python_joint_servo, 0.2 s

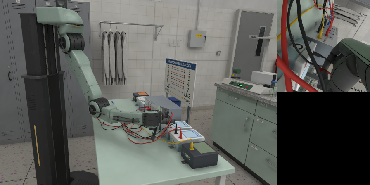R joints 25 27 73 80 -102 -160, 684 -6 118, 76 59 -29, -60 80 4, 0, tips 22 44 128, 24 68 131, 8 55 75, -14 52 67. Torso joints 604. Base. Camera 680 -1023 528, -18 95 -25, 98 20 3
arm.servo_j([0.432, 0.474, 1.280, 1.389, -1.787, -2.787])
arm.gripper.move(0.000)
arm.move_thumb(0.022, 0.044, 0.128)
arm.move_index(0.024, 0.068, 0.131)
arm.move_middle(0.008, 0.055, 0.075)
arm.move_ring(-0.014, 0.052, 0.067)
torso.move(0.604)
base.move(0.000, 0.000, 0.000)

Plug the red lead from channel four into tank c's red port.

arm.servo_j([0.434, 0.473, 1.251, 1.386, -1.782, -2.817])
arm.move_thumb(0.023, 0.052, 0.125)
arm.move_index(0.026, 0.061, 0.127)
arm.move_middle(0.008, 0.054, 0.076)
